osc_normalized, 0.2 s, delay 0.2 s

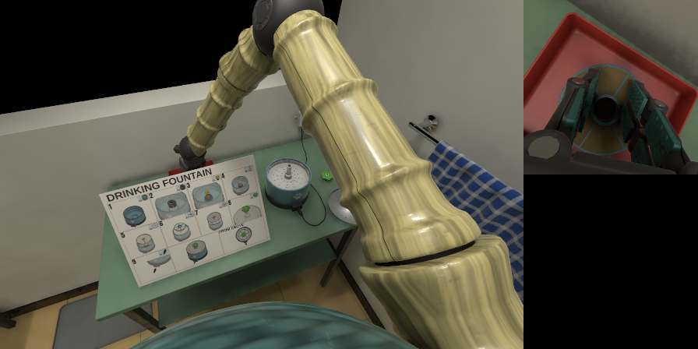R 841 100 844, 41 18 -89, 39 -92 0, 37. Base. Head -13 46. Camera 128 -19 1538, 67 -16 -72, -23 -97 0

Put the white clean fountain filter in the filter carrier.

[0.000, 0.000, 0.000, 0.000, 0.000, 0.000, -0.18, 0.000, 0.000, 0.000, 0.000, 0.000]
